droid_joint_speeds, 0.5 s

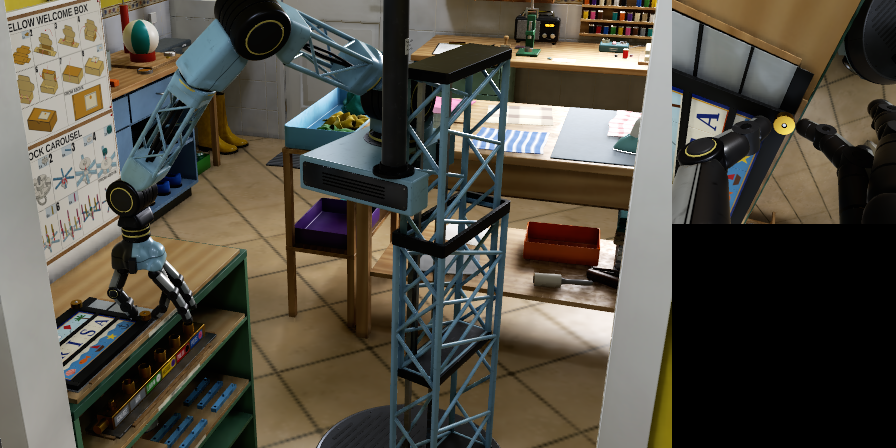R joints -87 58 -33 106 56 34 160, 363 561 55, 0 0 -100, -80 -60 -1, 28, tips 0 -27 176, 30 100 174, 0 24 179, -30 100 174. Torso joints 687. Base. Camera -978 1643 978, 55 -74 -40, -80 -59 -1

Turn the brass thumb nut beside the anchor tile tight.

[0.17, -0.08, 0.23, 0.00, -0.32, -0.15, -0.94, 0.80, 0.000, 0.000, 0.000, 0.000, 0.045, -0.029, 0.000, 0.000, -0.002, 0.000, 0.044, -0.030, 0.000, 0.000, 0.000, 0.000]
